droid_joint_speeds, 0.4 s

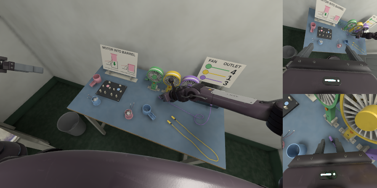R joints 68 36 -104 83 -23 -16 87, 592 -70 79, 47 38 -80, 63 -78 0, 33. L joints 46 135 -55 117 -28 45 -72, 381 470 435, 56 -39 -73, -22 -92 32, 110. Torso joints 841. Base. Camera 126 14 740, 56 9 -82, 15 -99 0

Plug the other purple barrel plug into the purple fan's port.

[-0.04, -0.05, -0.01, -0.08, 0.05, 0.02, -0.04, 0.70, 0.00, -0.01, 0.00, -0.01, 0.00, 0.00, 0.00, 0.00, 0.000, 0.000, 0.000, 0.000]
